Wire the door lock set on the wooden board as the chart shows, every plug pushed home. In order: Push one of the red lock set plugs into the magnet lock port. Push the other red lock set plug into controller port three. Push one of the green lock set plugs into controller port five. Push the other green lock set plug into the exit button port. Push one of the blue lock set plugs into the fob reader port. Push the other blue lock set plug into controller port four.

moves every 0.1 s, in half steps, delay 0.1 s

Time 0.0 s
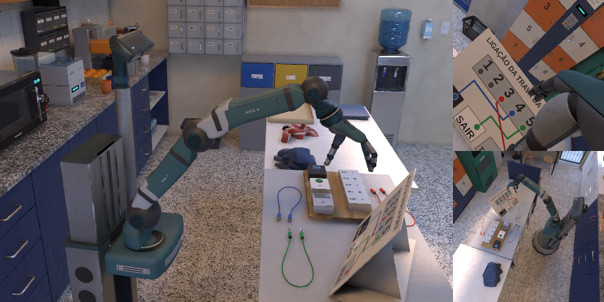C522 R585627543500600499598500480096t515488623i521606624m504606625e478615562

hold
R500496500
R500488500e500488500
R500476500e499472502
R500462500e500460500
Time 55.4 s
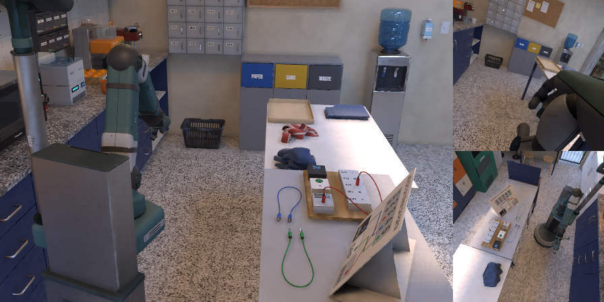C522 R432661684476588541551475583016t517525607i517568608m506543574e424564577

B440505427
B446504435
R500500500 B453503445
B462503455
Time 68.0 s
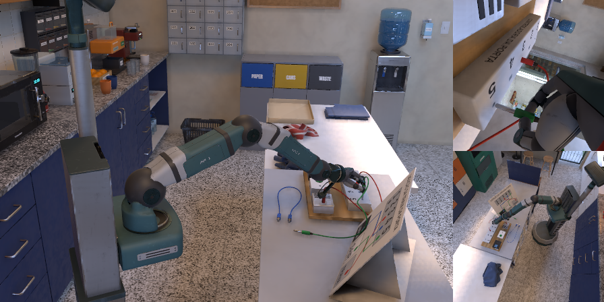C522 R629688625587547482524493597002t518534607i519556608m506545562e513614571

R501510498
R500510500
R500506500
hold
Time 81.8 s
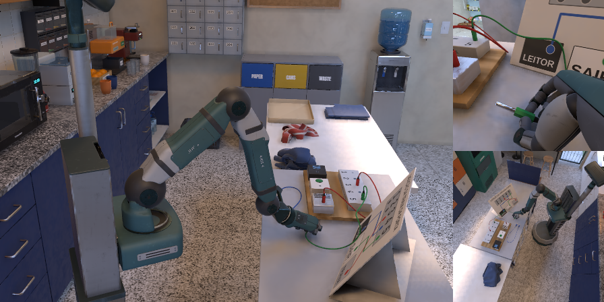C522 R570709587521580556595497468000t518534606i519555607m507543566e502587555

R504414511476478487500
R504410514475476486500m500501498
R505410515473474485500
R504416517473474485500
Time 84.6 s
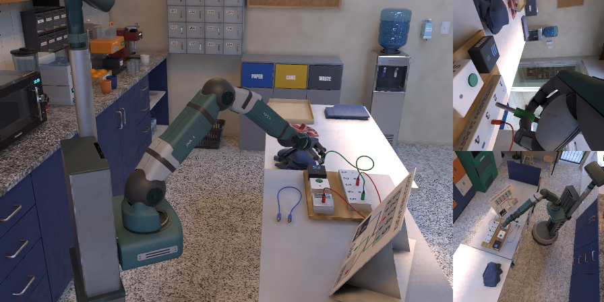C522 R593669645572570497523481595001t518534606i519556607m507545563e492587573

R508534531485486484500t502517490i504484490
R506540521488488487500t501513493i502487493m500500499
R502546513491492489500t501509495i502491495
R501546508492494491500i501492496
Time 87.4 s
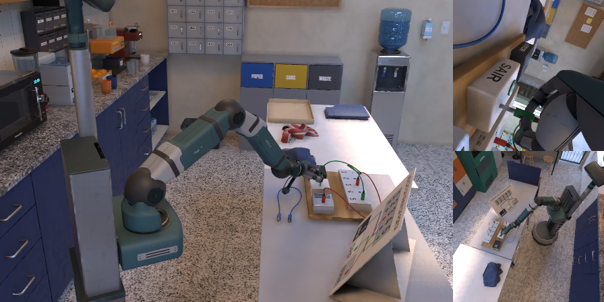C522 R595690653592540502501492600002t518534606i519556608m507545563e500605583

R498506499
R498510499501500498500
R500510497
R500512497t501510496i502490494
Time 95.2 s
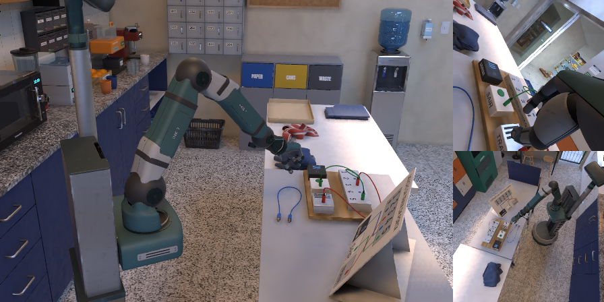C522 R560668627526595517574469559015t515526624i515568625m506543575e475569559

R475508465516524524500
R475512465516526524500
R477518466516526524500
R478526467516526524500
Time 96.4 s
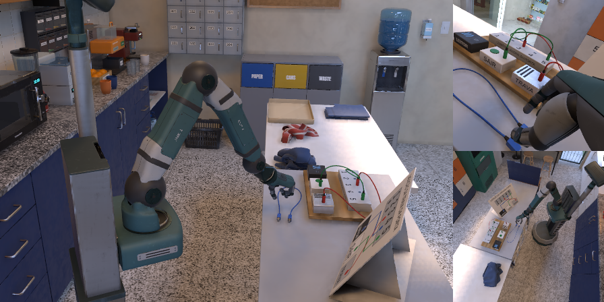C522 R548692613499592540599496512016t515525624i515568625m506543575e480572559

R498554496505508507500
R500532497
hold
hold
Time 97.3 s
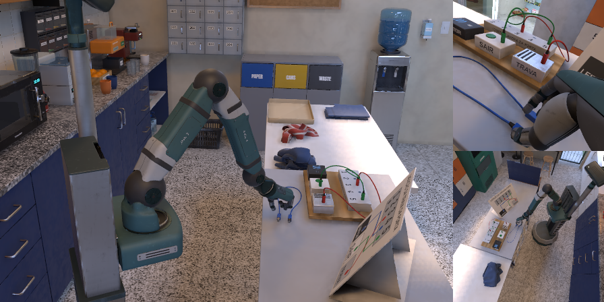C522 R548703612497591542600500507016t515525624i515568625m506543575e487578563

R501528498
R500524500
R500520500
R500514500
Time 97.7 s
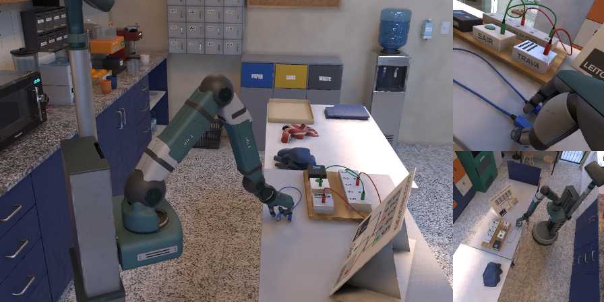C522 R548709612497590543600500506016t515525624i515568625m506543575e491582566

hold
Rt500504500i500497500
hold
Rt500504500i500497500
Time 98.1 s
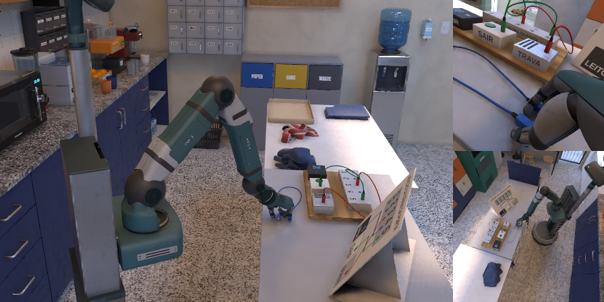C522 R548710612497590543600500506014t516526624i515567625m506543575e492583566

Rt500504500i500497500
Rt499504500i500497500
Rt499504500i500497500
Rt499505500i500496500
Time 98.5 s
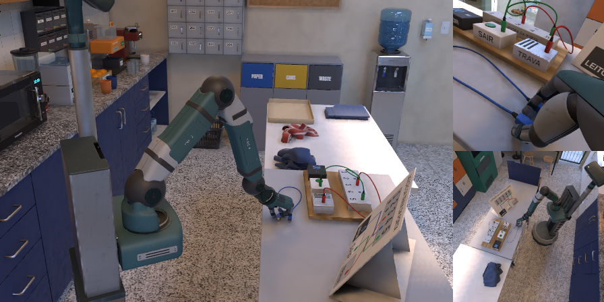C522 R548710613497590543600500506009t516529625i516563625m506543575e492583566

Rt499505500
Rt499505500i500496501
Rt498506499i500496500
Rt499507499i501495500
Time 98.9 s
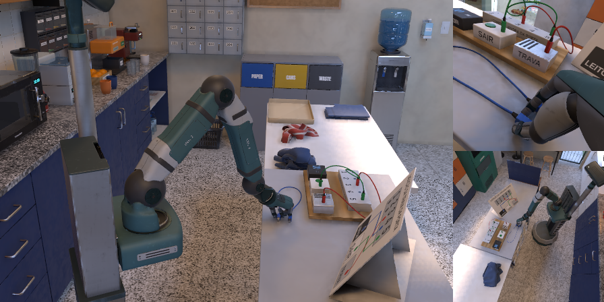C522 R548710613497590543600500506004t517533625i516560626m506543575e492583566

Rt499504499i501497499m500500499
R501502498497498500500m500500497
R502502501493492499500
R502502501489486498500m500500497
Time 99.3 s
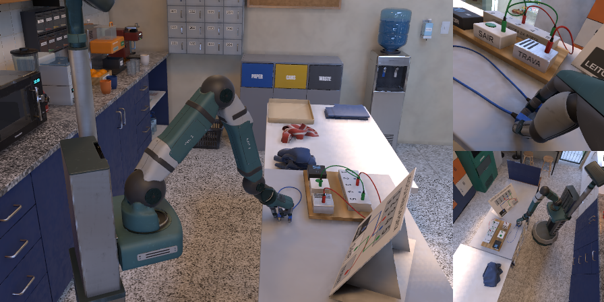C522 R548710612497591541600500507003t517534625i516559626m506544573e492583566

R500502503483482498500
R502500504480478498500
R502500504480478496500
R500500503483478495500
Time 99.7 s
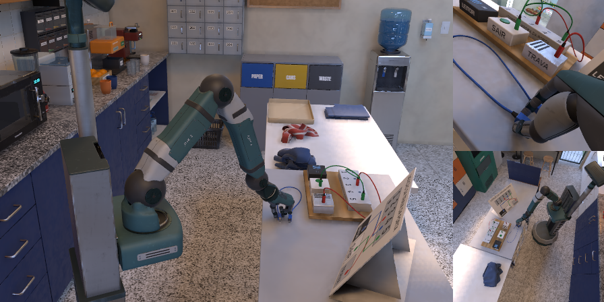C522 R548710613494595529598500520003t517534625i516559626m506544571e491582566

R500500503481476494500
R500502503481474494500
R500502503484476494500
R499500504484478494500
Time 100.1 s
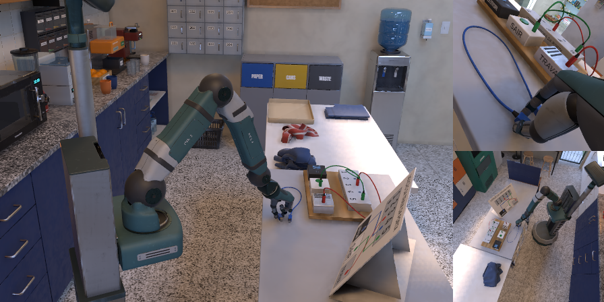C522 R548710613494599516593500537002t516534625i516559626m506544571e490582567

R499500504485476492500
R499502504484474491500
R497502503484474491500
R497502503487476491500
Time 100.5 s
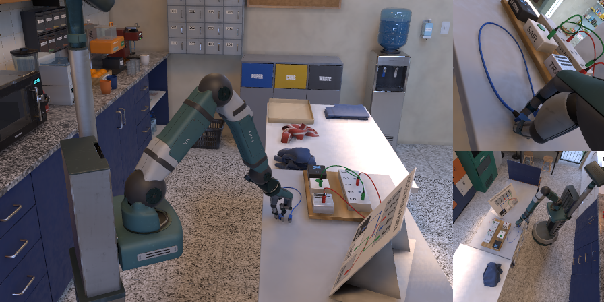C522 R548710613498600503585500553002t516534625i516559626m506544571e490582567

R496502505487476491500
R495502503485472490500
R495502503483470486500
R496504502485470484500
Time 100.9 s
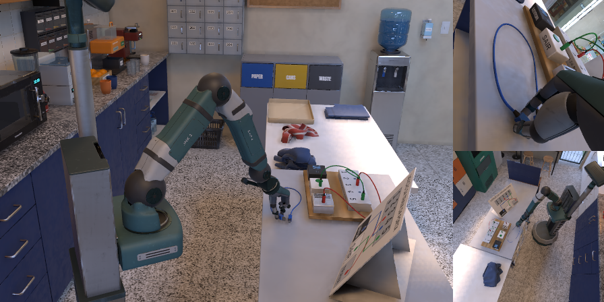C522 R548710613506600493573500568002t516534625i516559626m506544571e489582568

R496504502485470484500
R495504503486470482500
R495506503486470482500
R493506502486470480500
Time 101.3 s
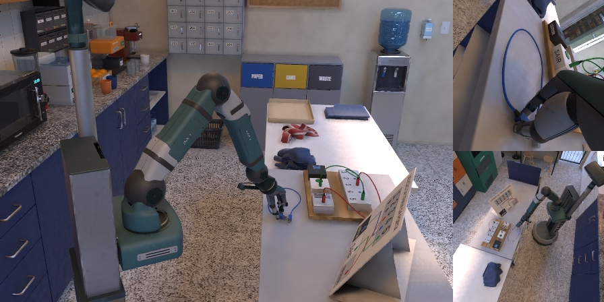C522 R548710614521597486557499582002t516534625i516559626m506544571e489582569

R494506500487470478500
R494506500489472477500
R493508499489474477500
R493508499490474475500
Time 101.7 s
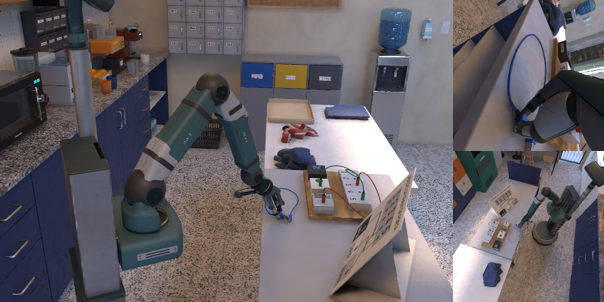C522 R548710614540590484538500592002t515534625i516559626m506544571e488582570

R493508499491476474500
R493508499493478475500
R496508499494482479500
R496508499495488485500
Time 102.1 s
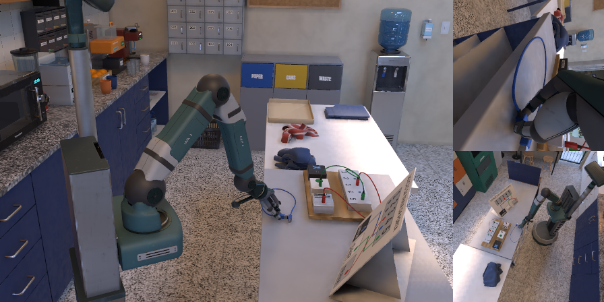C522 R547710614558580487522500597002t515534625i516559626m506544571e489583571

R498506499497494492500
hold
R500504500500500500500
hold
Rt502505498i500494498
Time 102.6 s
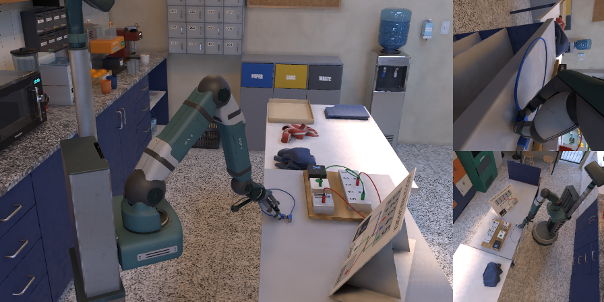C522 R547710614563577488518500598002t515534625i516559626m506544571e489584572

Rt503514495i502486495m500500499
Rt504523491i504477490m500500497
R500494500t505528488i506473487
R498486499500502503500m500500497
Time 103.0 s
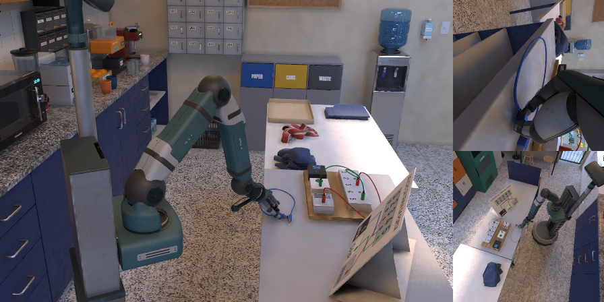C522 R547710614563576489518500598000t516536624i518558626m506544569e489584572

R502476501505504504500i503473486m500500497
R503464503509508505500t503520492i504480491m500500497
R506448505513514509500t502512496i502487495m500500497
R509432508518518513500i501488496m500500497
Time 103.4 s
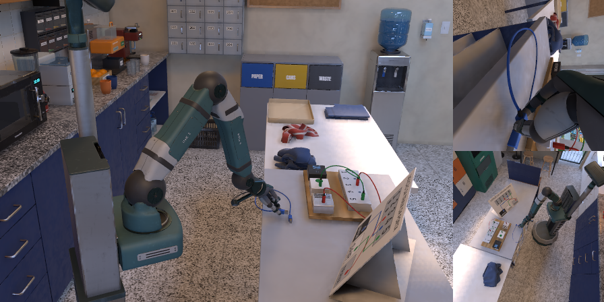C522 R547704614560579489522497597000t517536624i517558625m506544565e486581570

R511420509522522514500t502512496m500501498
R511416509525524517500
R514418512525524517500
R517422514527524515500
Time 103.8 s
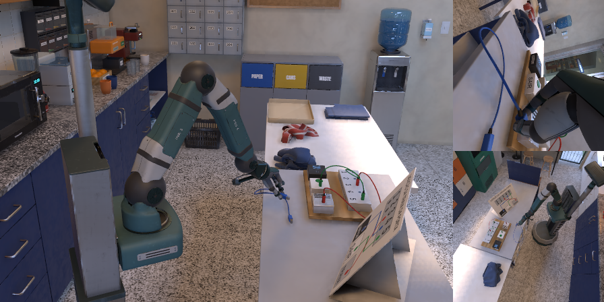C522 R549688616550587494539484591001t517536624i516558625m506545563e478572563

R520430520527524515500
R521438524528524517500
R526448531528522517500
R531458538527522518500
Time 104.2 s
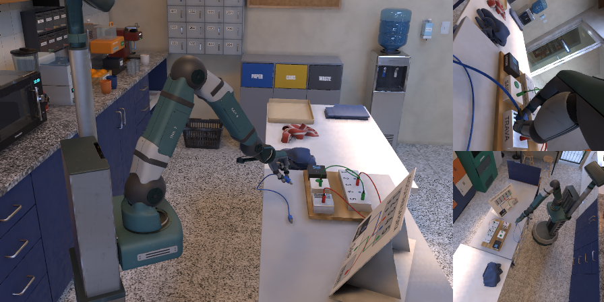C522 R553674621539592504556473578001t517536624i516558625m506545563e472568557

R534468546527520518500
R537478551528520517500
R542488555528520517500t502513496i503486495
R544492559528520517500
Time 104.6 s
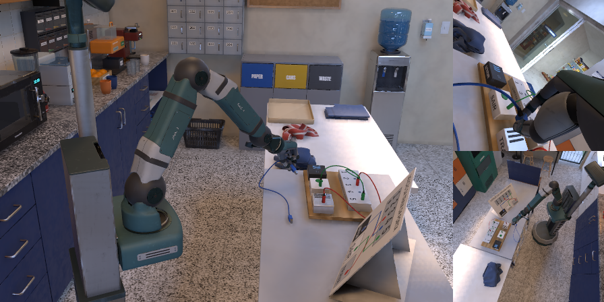C522 R560668632528594517571467563001t517536624i516558625m506545563e474569559

R545498564530520518500t502516494i503483493
R547500565530520518500t502519493i502480492
R548502563530520518500t503522491i503478490
R548502563530520518500t503525490i505476489
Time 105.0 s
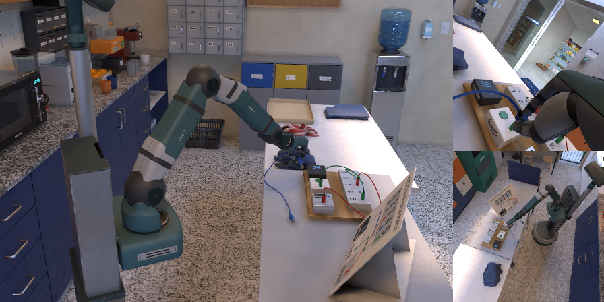C522 R569667645519593533583467545001t517535624i516557625m506545563e481576566

R545502564530518518500t503527488i505474487
R545502564530518518500
R547502565530518518500
R548504563530518518500
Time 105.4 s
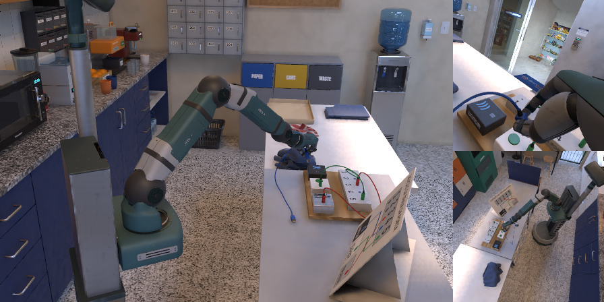C522 R578668660512586549592472526000t517536624i517557625m506545563e489585573

R547506562530518518500
R545508561530518518500
R542514555528518519500
R537520549525516517500
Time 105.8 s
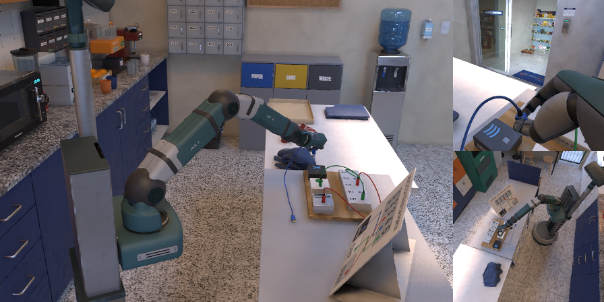C522 R588669674508576565598482509000t517536624i517558625m506545563e495597581

R531526540522514514500
R523532531519512511500
R517538520516510509500
R512542513513508506500
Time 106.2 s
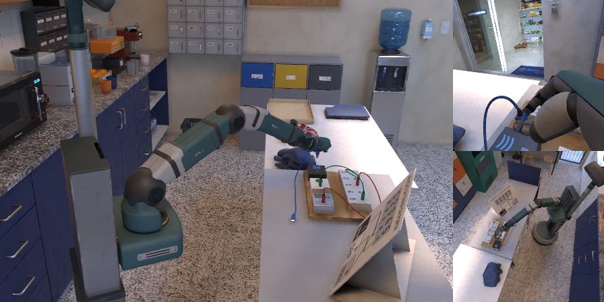C522 R593674682506566575600493498000t517536624i517558625m506545563e500610586

R509546508510506506500t503520492i503480491m500501499
R505548504508506507500t502512496i501487495
R503546503509506505500t502511496
R503542503509504505500i501487495
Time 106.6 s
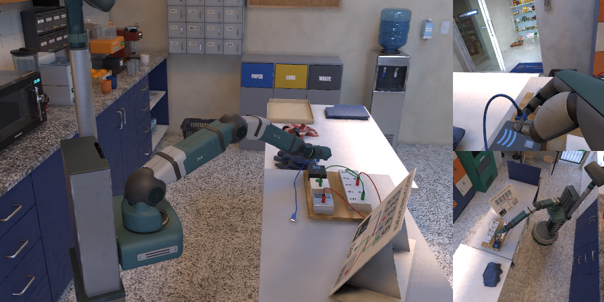C522 R595682684507561579600497493001t517536624i517558625m506546562e502618588

R502526501t502512496
hold
R501500498500500500500
hold
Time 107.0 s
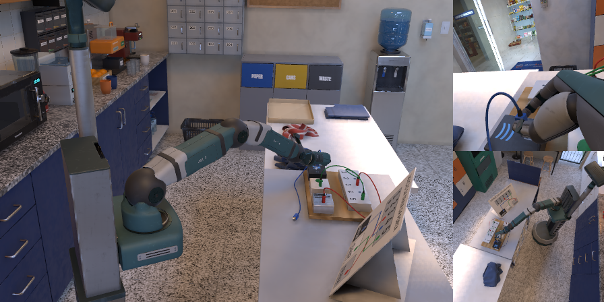C522 R595688685507559581600500491002t518535624i516557625m506546562e503622589

hold
R498502499501498493500
R498504499502496486500
R498504499503494479500
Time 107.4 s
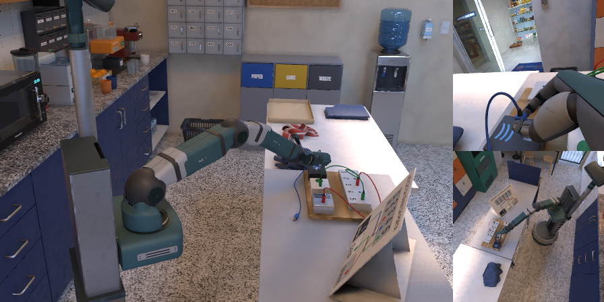C522 R595688684508558581600497492002t518535624i516557625m506546562e503622589

R498506499503494479500
R498508499502496483500
R498508499502498489500
R500506500
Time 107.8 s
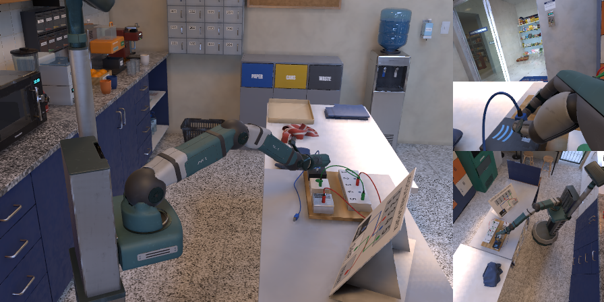C522 R595690684513556582598483495002t518535624i516557625m506546562e504623589

hold
Rt500513496i502488496
hold
hold
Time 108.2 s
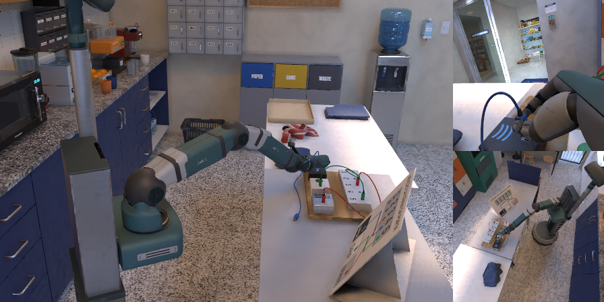C522 R595690684514555582598482495002t518535624i516558625m506546562e504624590

R500502500500500497500
R500506500
R500510500
R500510500500500500500
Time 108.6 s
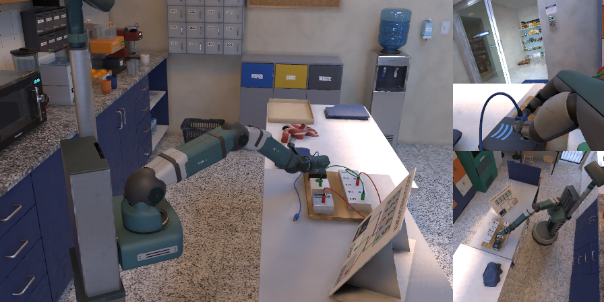C522 R595691684514555582598481496002t517535624i516558625m506546562e504625590

hold
hold
R500502500
hold
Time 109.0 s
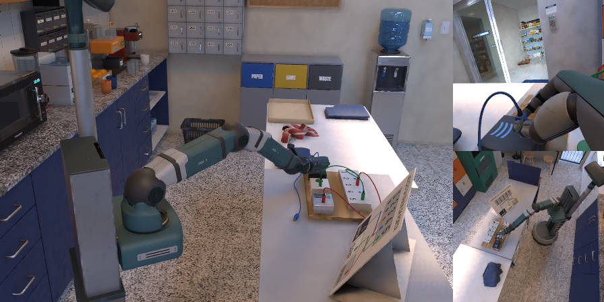C522 R595692684514555582598481496002t517535624i516558625m506546562e504626590

R500504500t501514496i503486495
R500506500t501515495i503484494
R498508499t501517494i503482493
R498510499499500502500t501521492i503479490
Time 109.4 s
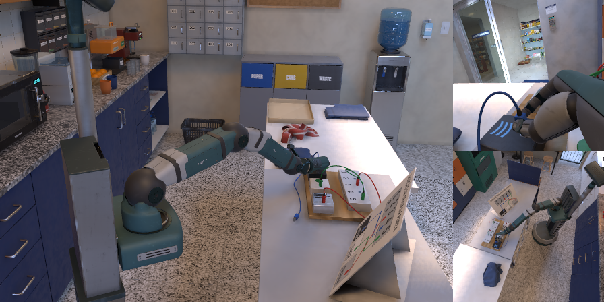C522 R595692684514555583598481496002t518535624i517558625m506546562e504626590

R498512499t501524490i504476488
R498516499t501527488i504473486
R497518500t502531486i506471485
R497516500t502533484i507468482
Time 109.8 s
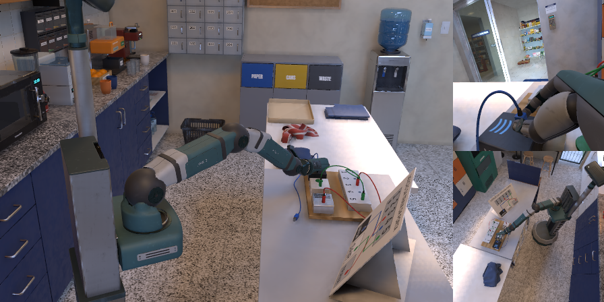C522 R595693684514555582598481496001t518536624i516557625m506546562e504626590

R499518502
R499522502
R497524500
R497526500
